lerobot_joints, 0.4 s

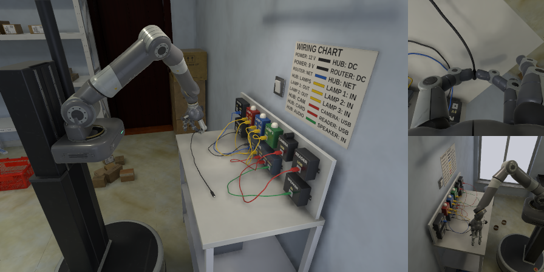R joints -10 48 39 102 -61 41 -62, 522 389 73, 14 13 -98, -62 78 2, 4, tips 0 -17 158, 30 94 176, 0 10 161, -30 95 176. Torso joints 781. Camera 507 -860 671, 4 89 -45, 100 -4 -1
{"j1.pos": -9.9, "j2.pos": 48.1, "j3.pos": 39.1, "j4.pos": 102.4, "j5.pos": -60.8, "j6.pos": 41.0, "j7.pos": -61.7, "grip.pos": 3, "thumb_x.pos": 0.0, "thumb_y.pos": -17.5, "thumb_z.pos": 158.2, "index_x.pos": 30.3, "index_y.pos": 94.2, "index_z.pos": 175.9, "middle_x.pos": 0.0, "middle_y.pos": 9.7, "middle_z.pos": 160.8, "ring_x.pos": -30.3, "ring_y.pos": 94.7, "ring_z.pos": 176.2, "t1.pos": 780.6}

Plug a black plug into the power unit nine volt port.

{"j1.pos": -24.9, "j2.pos": 48.5, "j3.pos": 27.8, "j4.pos": 95.8, "j5.pos": -71.8, "j6.pos": 41.0, "j7.pos": -35.4, "grip.pos": 0, "thumb_x.pos": 0.0, "thumb_y.pos": -2.0, "thumb_z.pos": 148.0, "index_x.pos": 30.3, "index_y.pos": 95.0, "index_z.pos": 175.8, "middle_x.pos": 0.0, "middle_y.pos": -15.2, "middle_z.pos": 143.5, "ring_x.pos": -30.3, "ring_y.pos": 95.2, "ring_z.pos": 176.5, "t1.pos": 780.0}
